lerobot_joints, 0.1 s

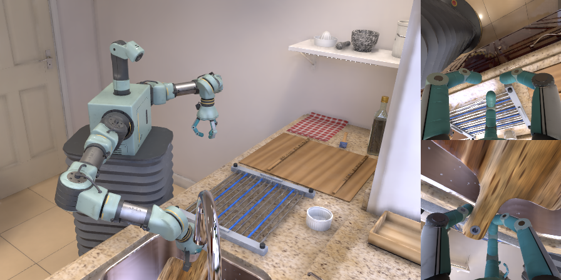R joints 61 91 -78 97 -70 64 2, 413 -456 262, 32 55 -78, -86 51 1, 25, tips 0 -44 148, 7 7 144, -4 7 144. L joints 89 41 -70 134 -125 129 113, 354 154 380, 3 -3 -100, 43 90 -2, 34, tips 0 25 133, 22 -13 133, -21 -12 132. Torso joints 370. Base. Camera 533 -1488 1128, -9 90 -42, 99 11 2
{"right_j1.pos": 61.3, "right_j2.pos": 90.7, "right_j3.pos": -77.8, "right_j4.pos": 96.8, "right_j5.pos": -70.5, "right_j6.pos": 63.6, "right_j7.pos": 2.3, "right_grip.pos": 18, "right_thumb_x.pos": 0.0, "right_thumb_y.pos": -43.5, "right_thumb_z.pos": 148.0, "right_index_x.pos": 6.6, "right_index_y.pos": 7.1, "right_index_z.pos": 144.2, "right_middle_x.pos": -4.0, "right_middle_y.pos": 7.2, "right_middle_z.pos": 143.5, "left_j1.pos": 89.1, "left_j2.pos": 40.6, "left_j3.pos": -69.5, "left_j4.pos": 134.0, "left_j5.pos": -125.0, "left_j6.pos": 129.1, "left_j7.pos": 112.9, "left_grip.pos": 24, "left_thumb_x.pos": 0.0, "left_thumb_y.pos": 24.9, "left_thumb_z.pos": 132.8, "left_index_x.pos": 22.2, "left_index_y.pos": -12.6, "left_index_z.pos": 132.7, "left_middle_x.pos": -21.1, "left_middle_y.pos": -12.2, "left_middle_z.pos": 132.4, "t1.pos": 370.2, "forward.pos": 0.0, "left.pos": 0.0, "turn_left.pos": 0.0}

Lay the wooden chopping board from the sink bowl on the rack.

{"right_j1.pos": 62.8, "right_j2.pos": 97.1, "right_j3.pos": -76.0, "right_j4.pos": 100.7, "right_j5.pos": -63.5, "right_j6.pos": 65.9, "right_j7.pos": -2.0, "right_grip.pos": 7, "right_thumb_x.pos": 0.0, "right_thumb_y.pos": -12.6, "right_thumb_z.pos": 138.2, "right_index_x.pos": -9.1, "right_index_y.pos": -7.3, "right_index_z.pos": 131.2, "right_middle_x.pos": 9.5, "right_middle_y.pos": -8.7, "right_middle_z.pos": 131.0, "left_j1.pos": 89.0, "left_j2.pos": 40.6, "left_j3.pos": -69.5, "left_j4.pos": 134.0, "left_j5.pos": -125.0, "left_j6.pos": 129.0, "left_j7.pos": 112.9, "left_grip.pos": 24, "left_thumb_x.pos": 0.0, "left_thumb_y.pos": 24.9, "left_thumb_z.pos": 132.8, "left_index_x.pos": 22.1, "left_index_y.pos": -12.5, "left_index_z.pos": 132.8, "left_middle_x.pos": -21.5, "left_middle_y.pos": -12.7, "left_middle_z.pos": 132.1, "t1.pos": 370.4, "forward.pos": 0.0, "left.pos": 0.0, "turn_left.pos": 0.0}
